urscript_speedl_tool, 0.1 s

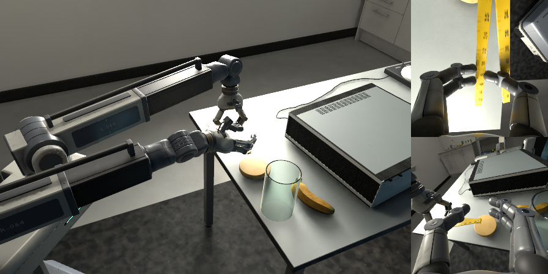R 119 651 839, 73 31 61, 58 19 -79, 33, tips 0 -26 145, 12 24 146, -12 25 146. L 92 792 1053, 4 98 -17, -95 -2 -30, 10, tips 0 15 129, 12 -12 130, -12 -12 130. Camera 855, 0 62 79, 100 0 0

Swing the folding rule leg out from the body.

speedl(in_tool([0.039, -0.001, -0.033, -0.06, 0.09, 0.16]), a=5) # right
rq_move(187) # right
set_thumb([0.000, 0.000, 0.000]) # right
set_index([0.000, 0.000, 0.000]) # right
set_middle([0.000, 0.000, 0.000]) # right
speedl(in_tool([0.157, -0.012, -0.076, 0.04, 0.61, -0.07]), a=5) # left
rq_move(255) # left
set_thumb([0.000, 0.000, 0.000]) # left
set_index([0.000, 0.000, 0.000]) # left
set_middle([0.000, 0.000, 0.000]) # left
